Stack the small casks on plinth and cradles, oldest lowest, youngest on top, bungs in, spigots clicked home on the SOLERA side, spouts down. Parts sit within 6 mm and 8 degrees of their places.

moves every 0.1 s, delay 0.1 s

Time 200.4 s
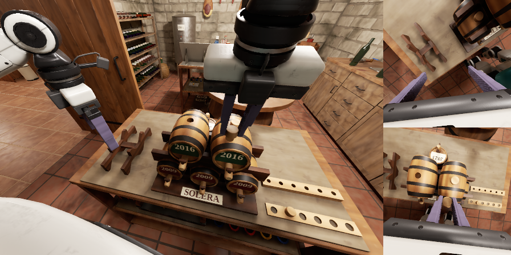C543 R521556304506597524598499479027e584493255 L430579318500600500577500436128e373539278 E520542

R459498544
R466498538
R474498530
R486499517
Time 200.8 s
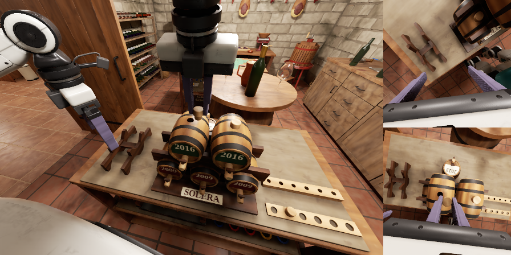C543 R504555321506597524598499479027e562497264 L430579318500600500577500436128e373539277 E520542

R497500507
hold
hold
hold
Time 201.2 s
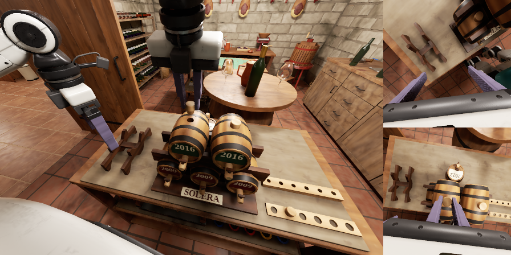C543 R500554326506597525598500480027e557499266 L430579318500600500577500436128e373539278 E520542

hold
R500506499
R499512498500501499500
R499514498e500500500
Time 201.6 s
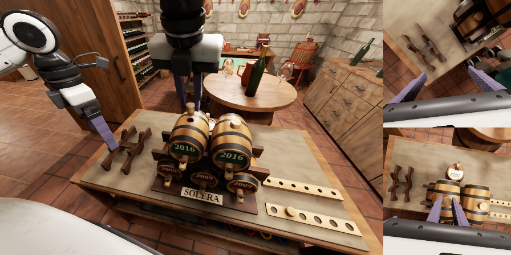C543 R500555326505597525598500480027e557499266 L430579318500600500577500436128e373539278 E520542

R499513498
R500511499
R501511500
R501511500
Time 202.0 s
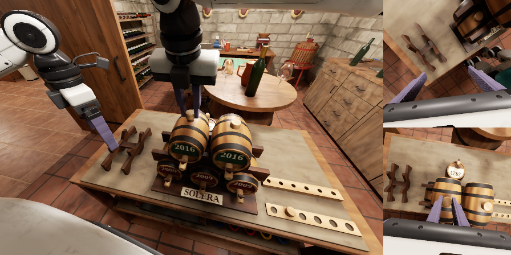C543 R500562325507596525598499479027e558500267 L430579318500600500577500436128e373539277 E520542

R500509500
R500505500
hold
R500501500
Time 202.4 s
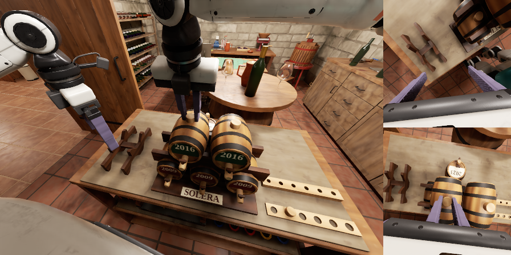C543 R500564325506596526598499479027e559501267 L430579318500600500577500436128e373539278 E520542

hold
R500501500500500499515
hold
hold
hold
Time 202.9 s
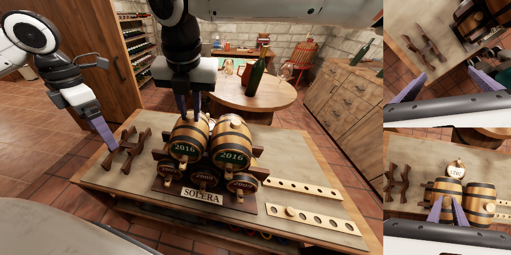C543 R500564325507596526598499479031e558501267 L430579318500600500577500436128e373539278 E520542

hold
hold
R500498500 L499502502500499500500
R500492500 L497513513500496500500
R501484499 L494525526500491500500
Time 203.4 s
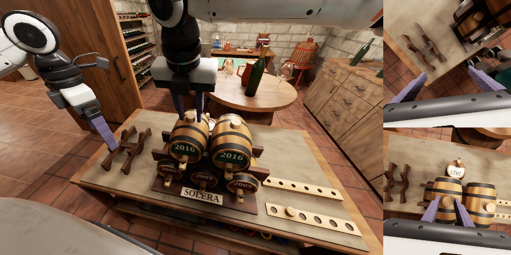C543 R500565325507596525598498479042e558501267 L430579318500600500577500436128e373539278 E520542

R506476496 L491536537500485500500
R515473491500501501500 L488543544500479500500
R531486481499504502500e534487487 L488546547501476500500
R546503472498507502500e551491483 L488545546501476501500
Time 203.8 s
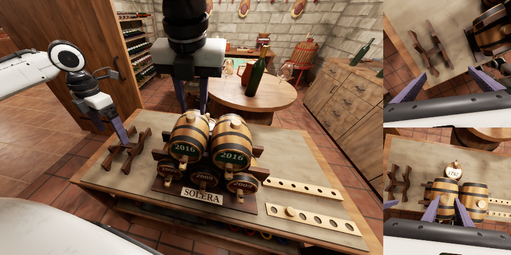C543 R503555323507596526598499478042e561498265 L426594333500600499589499454128e375540281 E520542

R553512467497510503500e557497480 L490539541501482501500
R553513465496511504500e556501477 L492531533502488500500
R552512465495512503500e553504475 L495517518502494500500
R553512465495513503500e550506472 L498505506
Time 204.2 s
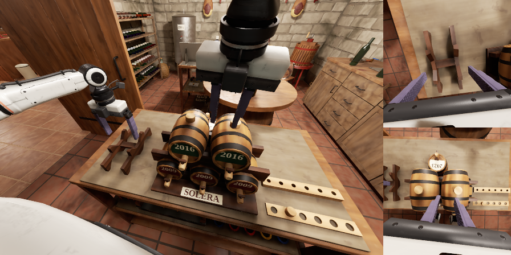C543 R521557312505597523594502467042e585495256 L422609349500600498598500479128e380543289 E520542

R553513465495513503500e548509468
R553513465496513503500e545513464
R553513466496513502500e542516461
R553513466495513502500e539518459
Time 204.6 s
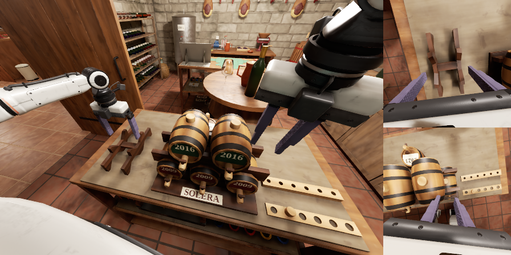C543 R547563295503599516585506448042e607499242 L421612352500600500598500482128e380543289 E520542

R553512465495513502500e535520456
R553512465495513502500e532523453
R553512466495513502500e527527453
R553513466495513501500e522529452
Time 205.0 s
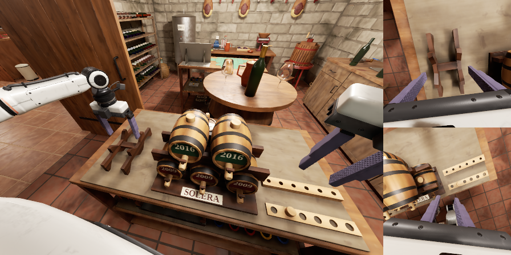C543 R570568280502599510574505432042e623508222 L421612352500600500598500482128e380543289 E520542

R553513466495513501500e517531452
R553512466495513501500e513533453
R553512466496512500500e508534455
R551512466496510500500e503532458
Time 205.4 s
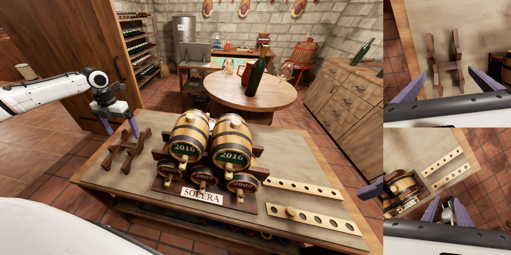C543 R590573267500600505561504421042e631522200 L421612352500600500598500482128e380543289 E520542

R545510471497506500500
R535508478498503499500
R520505487
hold
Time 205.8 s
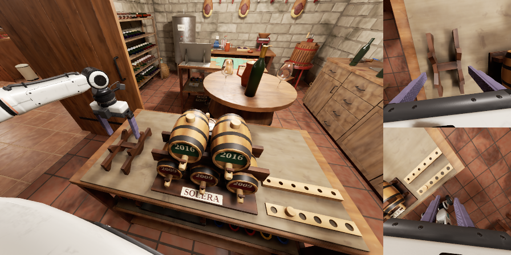C543 R610577254499600501551501414042e631535185 L421612352500600500598500482128e380543289 E520542

hold
hold
L500508500
L500517500
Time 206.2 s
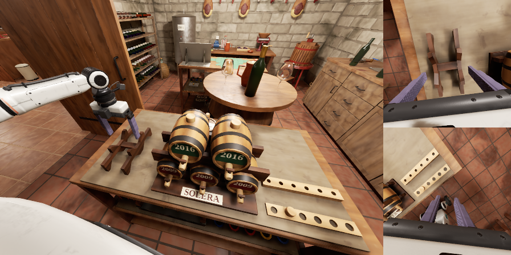C543 R613578252500600500550500414042e631536184 L421612352500600500598500482128e381543289 E520542

L500524500
L500527500
L500528500
L500527500
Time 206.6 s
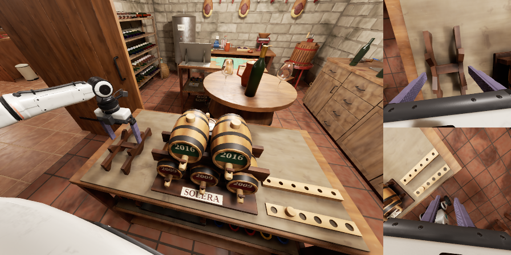C543 R614578252500600500550500414042e631536184 L421621352500600500598500482128e381545290 E520542

L500523500
L500519500
L500515500
L500511500
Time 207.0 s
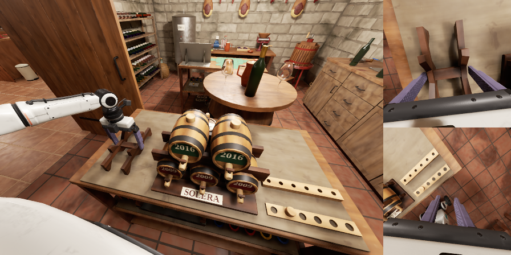C543 R614578252500600500550500414042e631536184 L421631352500600500598500482128e382548290 E520542

L500506500
hold
hold
hold
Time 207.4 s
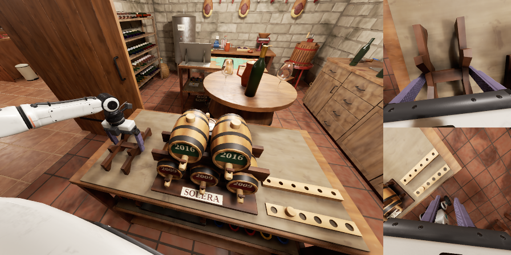C543 R614578252500600500550500414042e631536184 L421635352500600500598500482128e382549291 E520542

L500500500500500500460
L500500500500500500460
L500500500500500500460
hold
L500500500500500500460
L500500500500500500490
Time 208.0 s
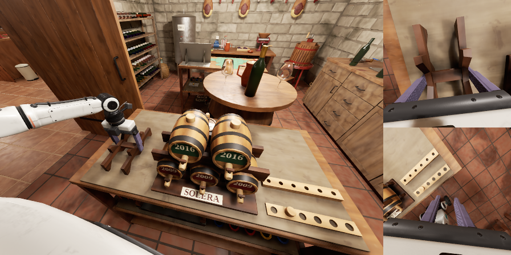C543 R614578252500600500550500414042e631536184 L421635352500600500598500482112e382549291 E520542

L500496500500500500490
L500488500500500500490
L503475500
L507465498500502500500e498490499
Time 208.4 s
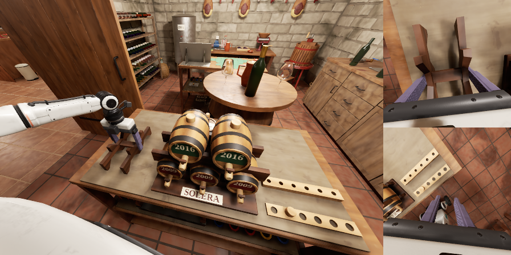C543 R614578252500600500550500414042e631536184 L421632352500600500598500482112e382548290 E520542

L514457495500505500500e499488500
L521453492500509500500e501488503
L525452491500514500500e505490506
L527452491499518500500
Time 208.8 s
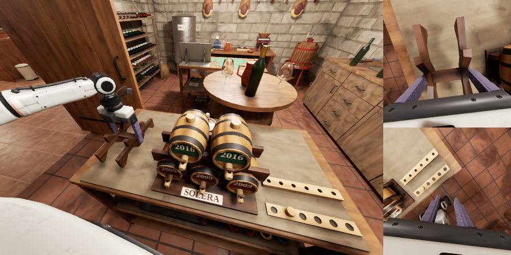C543 R614578252500600500550500414042e631536184 L428613350500600501596500472112e381543290 E520542

L527452491499519500500
L527452491500519500500
L527452491500520500500
L527452492500520500500
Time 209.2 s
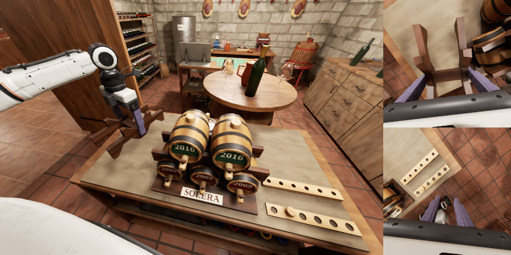C543 R614578252500600500550500414042e631536184 L440592346500600500584501445112e385539295 E520542

L527453492500520500500
L526453491500519500500e519480514
L526452491499519500500e520471511
L527452491500520500500e521464508
